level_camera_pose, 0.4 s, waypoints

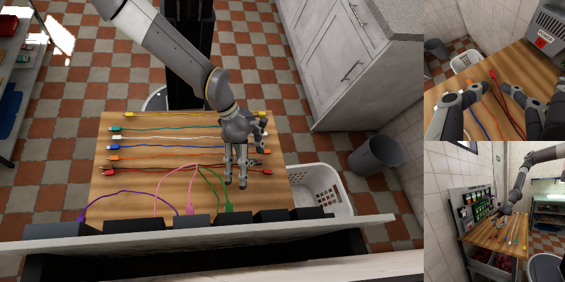R 216 680 325, 59 73 -35, -53 2 -85, 23, tips 0 -24 175, 30 125 157, 0 23 178, -30 122 159. Camera 1565, 10 88 47, 99 -11 0
R554670331559573465447502415023t500500500i500500500m500500500r500500500

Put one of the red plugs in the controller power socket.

R565683324564573475462502408024m500499500r500503497
